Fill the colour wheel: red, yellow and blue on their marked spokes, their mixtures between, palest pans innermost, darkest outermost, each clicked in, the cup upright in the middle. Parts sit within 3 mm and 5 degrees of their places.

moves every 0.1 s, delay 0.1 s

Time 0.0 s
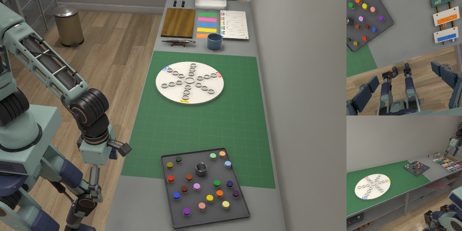C544 R453700389500600499486499401138e387591432

hold
B500501500
B501505500
B502510501
B503515502
B504520502
B505524502
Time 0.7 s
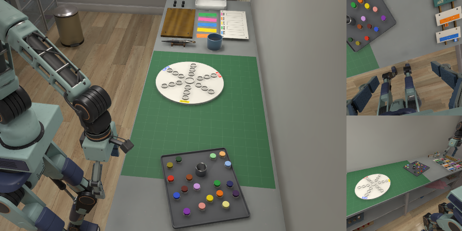C544 R454700393500600500486500401138e388591435

B506528502
B507530503
B507532503
B507535503
B507536503
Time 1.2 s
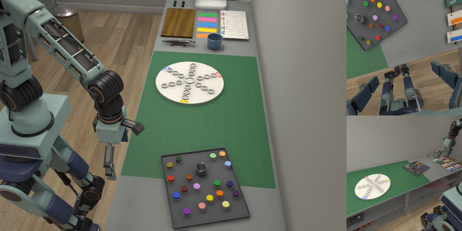C544 R460700409500600500487500401138e394591451

B508537503
B508536503
B508536504
B507534504
B506532503
